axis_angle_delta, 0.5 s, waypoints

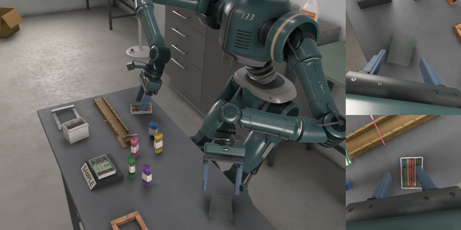R 472 -76 46, 35 -9 -93, -21 -98 2, 58. L 468 432 50, 40 50 -77, 81 -59 3, 78. Base. Camera 920 930 734, -42 -71 -56, -87 49 3

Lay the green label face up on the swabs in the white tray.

right position: 3.8 4.9 0.1; rotation: -0.06 0.08 1.00 31.9
left position: 0.0 0.0 0.0
base: 0.0 0.0 0.0
